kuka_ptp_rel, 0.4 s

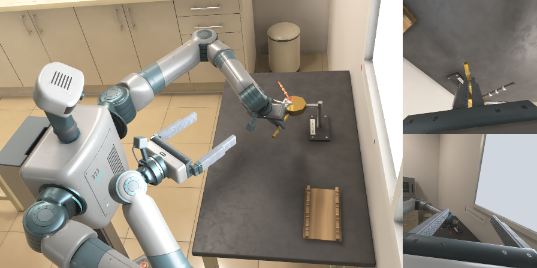R joints 71 18 -20 144 -119 86 41, 475 12 530, 53 85 -7, 85 -53 -1, 128. L joints 91 65 -98 119 58 -95 -50, 583 475 125, 29 43 -85, -94 29 -17, 9. Torso joints 770. Camera 756 -731 1257, -28 68 -68, 96 25 -15

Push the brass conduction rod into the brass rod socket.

L: PTP_REL {A1 -0.09, A2 0.60, A3 0.08, A4 -0.81, A5 -0.19, A6 0.71, A7 -1.22}
L: GRIP(0.0)
